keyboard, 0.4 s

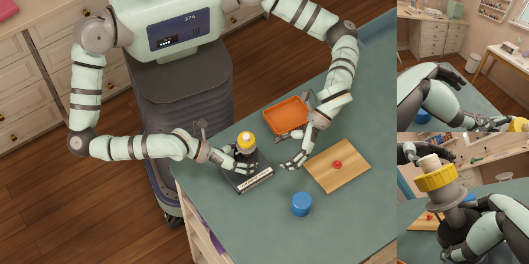R 37 1469 829, 79 42 45, 49 0 -87, 63, tips 12 3 104, 17 77 105, 3 79 105. L 121 1370 775, -86 50 -7, -15 -12 98, 56, tips 13 -5 104, 17 -74 106, 3 -74 105. Camera 1565, -6 85 53, 100 7 0

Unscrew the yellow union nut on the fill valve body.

R> x15 L> a26 r1 w30 k4 e12 j10
